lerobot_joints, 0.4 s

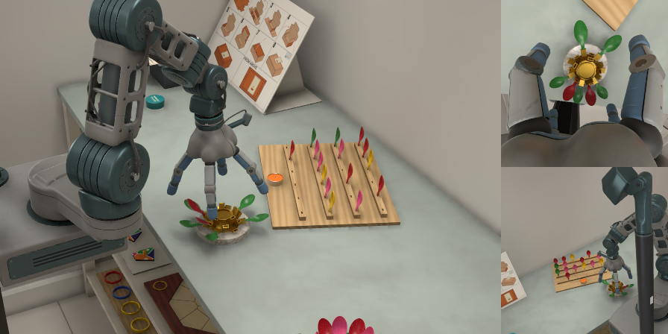R joints 75 -103 8 132 6 38 149, 378 -46 106, 7 -5 -100, -56 -83 0, 151, tips 0 -86 160, 100 0 154, 0 84 160, -100 0 154. Torso joints 587. Base. Camera -285 -1374 1085, 42 74 -53, 88 -48 1
{"j1.pos": 74.9, "j2.pos": -103.0, "j3.pos": 8.4, "j4.pos": 131.5, "j5.pos": 5.7, "j6.pos": 37.6, "j7.pos": 148.9, "grip.pos": 94, "thumb_x.pos": 0.0, "thumb_y.pos": -86.0, "thumb_z.pos": 159.6, "index_x.pos": 100.2, "index_y.pos": 0.0, "index_z.pos": 154.4, "middle_x.pos": 0.0, "middle_y.pos": 83.6, "middle_z.pos": 159.8, "ring_x.pos": -100.2, "ring_y.pos": 0.0, "ring_z.pos": 154.4, "t1.pos": 586.6, "forward.pos": 0.0, "left.pos": 0.0, "turn_left.pos": 0.0}

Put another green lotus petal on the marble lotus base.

{"j1.pos": 74.7, "j2.pos": -102.9, "j3.pos": 7.6, "j4.pos": 131.0, "j5.pos": 5.8, "j6.pos": 38.8, "j7.pos": 148.5, "grip.pos": 100, "thumb_x.pos": 0.0, "thumb_y.pos": -89.6, "thumb_z.pos": 157.5, "index_x.pos": 90.1, "index_y.pos": 0.0, "index_z.pos": 157.4, "middle_x.pos": 0.0, "middle_y.pos": 89.5, "middle_z.pos": 157.1, "ring_x.pos": -90.1, "ring_y.pos": 0.0, "ring_z.pos": 157.4, "t1.pos": 586.7, "forward.pos": -0.1, "left.pos": 0.0, "turn_left.pos": 0.0}
